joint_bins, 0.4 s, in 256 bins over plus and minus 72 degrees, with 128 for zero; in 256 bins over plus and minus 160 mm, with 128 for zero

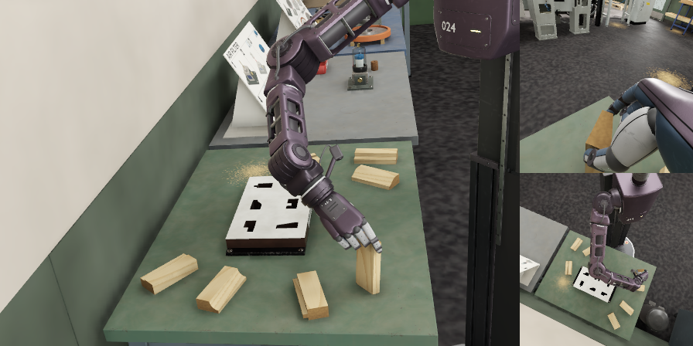R joints 57 26 -95 77 115 -49 -41, 379 26 954, -49 9 -87, 18 98 0, 26, tips 13 13 104, 12 67 105, 5 37 56, -8 35 50, -18 34 45. Torso joints 870. Base. Camera 969 761 1565, -42 -80 -44, -85 51 -12

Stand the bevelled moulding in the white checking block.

129 135 127 137 126 134 136 37 128 129 128 129 126 128 128 128 128 128 128 127 128 128 128 128 128 128 128
